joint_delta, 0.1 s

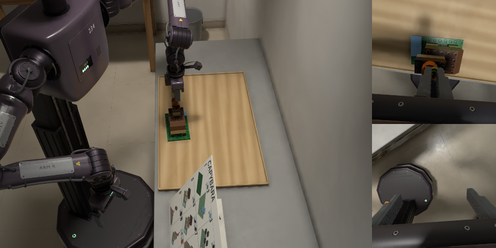R joints 53 77 -83 124 -69 -23 132, 305 -298 128, 0 0 -100, 0 -100 0, 110. L joints 86 64 -110 128 -72 -16 0, 327 234 173, 0 0 -100, 47 -88 0, 8. Torso joints 840. Base. Camera 824 -846 1286, -27 63 -73, 93 37 -3

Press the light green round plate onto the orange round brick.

L495500498497506495496492 B500500500
